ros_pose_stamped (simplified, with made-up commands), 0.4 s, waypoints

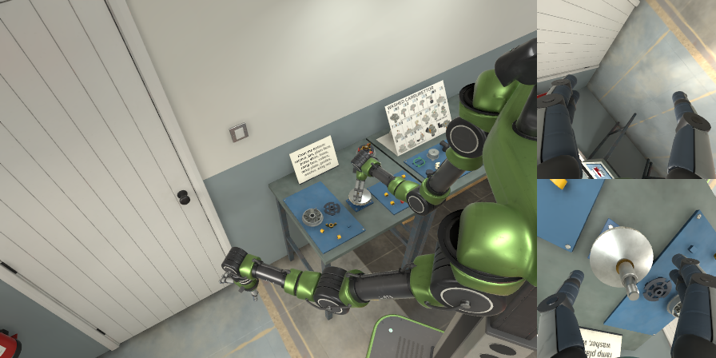R 442 -502 917, 1 16 -99, -4 99 16, 122, tips 0 -70 146, 12 69 147, -12 69 147. L 727 220 1018, 48 0 -88, -88 0 -48, 126, tips 0 75 145, 12 -74 147, -12 -74 147. Base. Camera 211 614 2184, 40 -58 -71, -89 -43 -15
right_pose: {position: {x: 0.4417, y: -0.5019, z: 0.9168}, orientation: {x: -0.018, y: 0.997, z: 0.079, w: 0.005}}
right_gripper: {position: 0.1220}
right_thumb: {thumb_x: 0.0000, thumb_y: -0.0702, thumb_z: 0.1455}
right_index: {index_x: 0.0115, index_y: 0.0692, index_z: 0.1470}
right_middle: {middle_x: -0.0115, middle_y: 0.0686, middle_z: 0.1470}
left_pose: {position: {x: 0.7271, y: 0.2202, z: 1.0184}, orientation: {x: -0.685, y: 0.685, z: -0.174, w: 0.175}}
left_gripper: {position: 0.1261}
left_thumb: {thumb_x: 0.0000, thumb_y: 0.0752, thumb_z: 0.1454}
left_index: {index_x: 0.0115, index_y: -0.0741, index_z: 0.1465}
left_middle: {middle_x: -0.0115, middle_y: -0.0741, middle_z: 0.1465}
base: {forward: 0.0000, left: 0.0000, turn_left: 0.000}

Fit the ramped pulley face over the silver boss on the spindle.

right_pose: {position: {x: 0.4507, y: -0.4975, z: 0.9668}, orientation: {x: -0.018, y: 0.997, z: 0.077, w: 0.003}}
right_gripper: {position: 0.1014}
right_thumb: {thumb_x: 0.0000, thumb_y: -0.0624, thumb_z: 0.1459}
right_index: {index_x: 0.0115, index_y: 0.0611, index_z: 0.1468}
right_middle: {middle_x: -0.0115, middle_y: 0.0611, middle_z: 0.1467}
left_pose: {position: {x: 0.7269, y: 0.2208, z: 1.0183}, orientation: {x: -0.685, y: 0.685, z: -0.174, w: 0.175}}
base: {forward: -0.0003, left: -0.0003, turn_left: 0.000}
